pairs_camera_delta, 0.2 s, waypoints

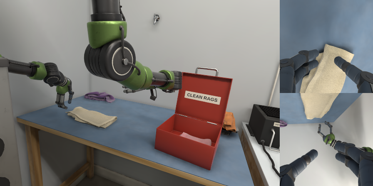R -60 -27 826, -95 18 25, -20 23 -95, 34, tips 0 -26 145, 12 25 146, -12 25 146. L -409 60 945, -11 83 55, 28 -50 82, 30, tips 0 24 145, 12 -23 146, -12 -23 146. Base. Camera 397, 7 -97 -25

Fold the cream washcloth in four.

R: position x=+0 y=+0 z=+0 grip=+1 thumb thumb_x=+0 thumb_y=-1 thumb_z=+0 index index_x=+0 index_y=+1 index_z=+0 middle middle_x=+0 middle_y=+0 middle_z=+0 | L: position x=-3 y=+10 z=+8 rotation rx=-0.8 ry=+0.9 rz=+0.0 grip=+1 thumb thumb_x=+0 thumb_y=+0 thumb_z=+0 index index_x=+0 index_y=+0 index_z=+0 middle middle_x=+0 middle_y=-1 middle_z=+0 | base forward=+0 left=+0 turn_left=+0.0
